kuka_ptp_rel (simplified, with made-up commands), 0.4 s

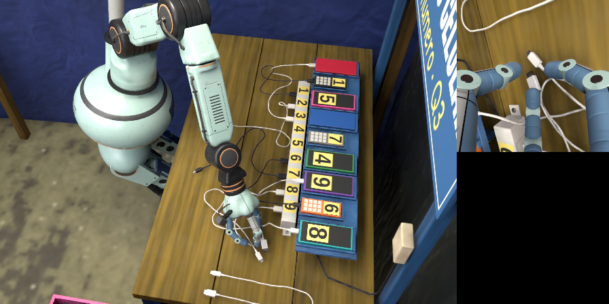R joints 67 41 101 96 7 89, 225 -607 57, 22 -52 -82, -32 76 -57, 29, tips 0 -22 146, 20 11 146, -20 12 147. Torso joints 243. Base. Camera 81 -1226 1232, 8 61 -78, 99 -15 -1

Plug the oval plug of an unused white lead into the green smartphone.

PTP_REL {A1 1.17, A2 2.30, A3 -3.08, A4 -5.21, A5 3.55, A6 4.03}
GRIP(21.2)
SET_thumb({thumb_x 0.0, thumb_y 2.4, thumb_z -0.2})
SET_index({index_x -3.5, index_y -1.8, index_z -1.0})
SET_middle({middle_x 4.7, middle_y -2.3, middle_z -0.5})
